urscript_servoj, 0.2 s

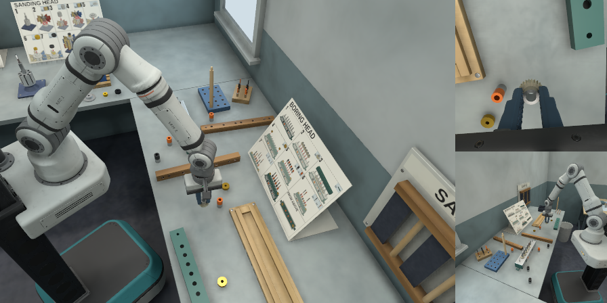R joints 56 34 115 0 31 -114, 327 -398 109, 0 0 -100, -85 52 0, 19. Torso joints 552. Base. Camera -95 -858 1019, 51 45 -73, 69 -72 4
servoj([0.9784, 0.6001, 2.0044, -0.0073, 0.5348, -1.9922])
rq_move(210)
set_torso([0.552])
set_base([0.000, 0.000, 0.0000])

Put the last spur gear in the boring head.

servoj([0.8646, 0.5486, 2.0647, 0.0027, 0.5295, -1.8878])
rq_move(255)
set_base([0.000, 0.000, 0.0001])
